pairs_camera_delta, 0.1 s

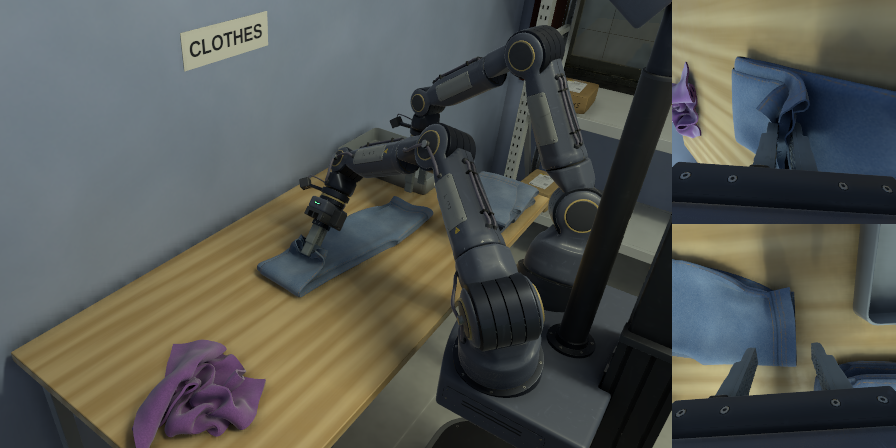R 209 -107 1550, -8 87 49, 59 -35 73, 59. L -62 63 1379, -42 91 -5, 42 25 87, 12. Base. Camera 842, 3 -84 -55

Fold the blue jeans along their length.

R: position x=+0 y=+0 z=+0 rotation rx=+0.1 ry=+0.0 rz=+0.0 | L: position x=-2 y=-1 z=-4 rotation rx=+0.1 ry=+0.0 rz=+0.0 grip=+9
